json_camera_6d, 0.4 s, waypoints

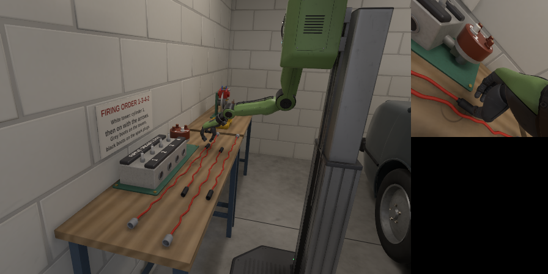R 16 15 1429, -5 86 51, -93 -23 30, 17, tips 16 33 123, 23 65 125, 6 64 124, -10 40 65. Base. Camera 516, 3 -95 -32
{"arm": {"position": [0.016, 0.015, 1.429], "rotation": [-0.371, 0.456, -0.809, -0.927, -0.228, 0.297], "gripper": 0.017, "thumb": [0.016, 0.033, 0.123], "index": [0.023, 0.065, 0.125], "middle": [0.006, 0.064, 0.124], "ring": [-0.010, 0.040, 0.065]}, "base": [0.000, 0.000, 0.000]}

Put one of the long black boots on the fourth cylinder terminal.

{"arm": {"position": [0.003, 0.049, 1.429], "rotation": [-0.359, 0.442, -0.822, -0.932, -0.219, 0.289], "gripper": 0.023, "thumb": [0.015, 0.026, 0.125], "index": [0.023, 0.066, 0.126], "middle": [0.006, 0.065, 0.125], "ring": [-0.010, 0.040, 0.066]}, "base": [0.000, 0.000, 0.000]}
